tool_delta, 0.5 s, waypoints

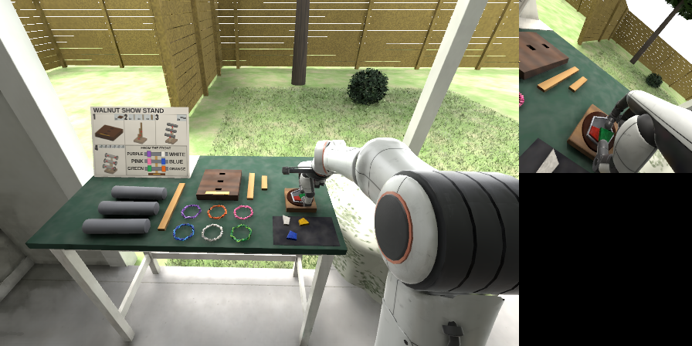R 163 577 657, 0 100 0, 0 0 100, 14, tips 24 41 155, 25 89 157, 9 64 89, -14 60 80, -31 59 72. Base. Camera 618, 0 58 81, 100 0 0

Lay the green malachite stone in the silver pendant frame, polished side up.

R499498505500500500486t501509496i502490496m500500500r500500500l501500500 B500500500
